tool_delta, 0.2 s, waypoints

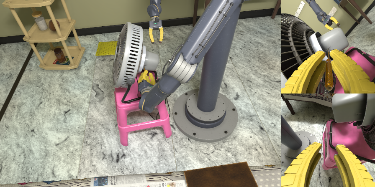R 28 931 1313, 1 64 -77, -100 0 -2, 35. L -51 905 964, -1 2 100, 69 72 -1, 9. Camera 1589, -7 74 66, 100 10 0

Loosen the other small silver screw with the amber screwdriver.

R500500500500500500499 L499507500499499550491
